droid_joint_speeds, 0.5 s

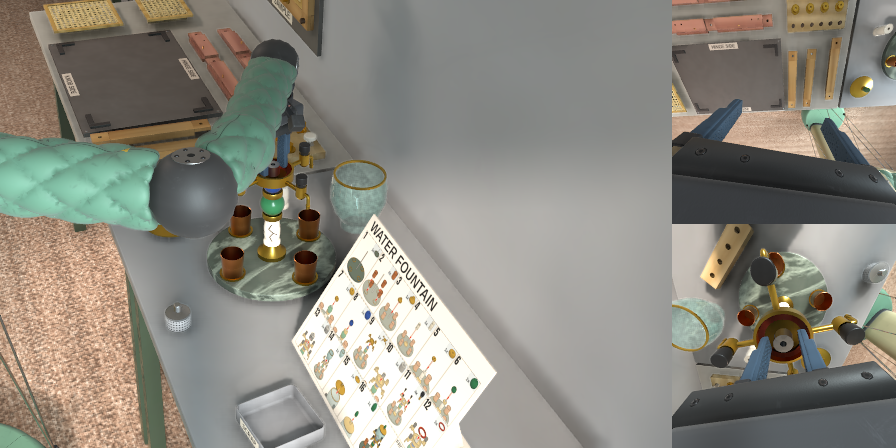R joints 94 21 -97 100 -88 84 -50, 732 78 234, 0 0 -100, -79 -62 0, 38. L joints -31 87 59 115 100 -116 25, 518 636 477, 0 0 -100, 0 -100 0, 110. Torso joints 720. Base. Camera 631 -1426 1185, 12 80 -58, 99 -11 5

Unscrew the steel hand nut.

[0.02, 0.00, -0.03, 0.01, 0.01, -0.03, 2.09, 0.65, 0.00, 0.00, 0.00, 0.00, 0.00, 0.00, 0.00, 0.00, 0.002, 0.000, 0.000, 0.000]
